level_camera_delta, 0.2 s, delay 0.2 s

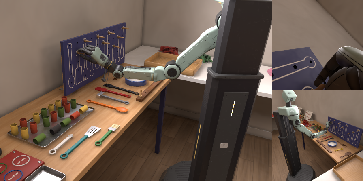R -317 474 1551, -92 -5 38, -15 -86 -48, 11, tips 19 34 149, 20 78 150, 8 50 86, -13 49 78. Base. Camera 744, 2 42 91, 100 -5 0

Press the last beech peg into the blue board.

R534500485499500499499t500499500i500499500m500501503r500500501 B500500500
